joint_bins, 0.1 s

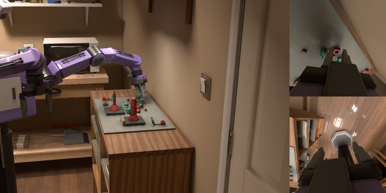R joints 111 14 95 91 68 124 -143, 422 33 214, 0 0 -100, 0 -100 0, 94. L joints 151 64 -91 47 78 -88 17, 134 853 62, 32 5 -95, 93 15 32, 29. Torso joints 716. Camera 1725 -575 696, -71 64 -29, 67 74 2

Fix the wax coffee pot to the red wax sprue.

128 128 128 129 128 128 128 255 126 130 131 127 127 130 127 79 128
